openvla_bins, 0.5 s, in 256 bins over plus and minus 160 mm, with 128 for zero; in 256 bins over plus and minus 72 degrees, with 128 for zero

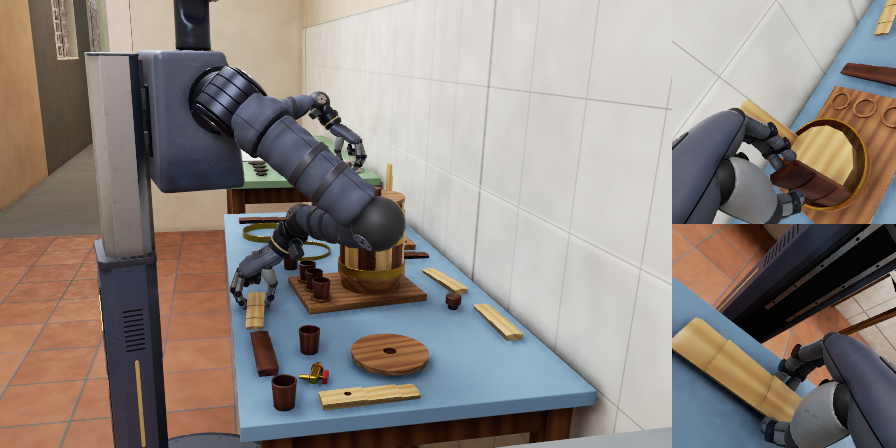R -183 176 1360, -4 91 42, -99 1 -13, 33, tips 16 22 124, 24 70 125, 6 70 125, -10 40 60, -21 40 54. L 41 -185 1907, 0 97 26, -95 -7 29, 27, tips 15 -26 125, 24 -68 126, 6 -68 125, -10 -40 65, -22 -40 57. Base. Camera 559, 2 -96 -27

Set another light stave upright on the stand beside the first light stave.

128 127 128 128 128 128 48 128 128 128 128 128 128 128 128 128 128 129 126 128 128 126 128 116 124 128 128 128 71 128 128 128 128 128 128 128 128 128 128 128 128 129 128 129 128 128 128
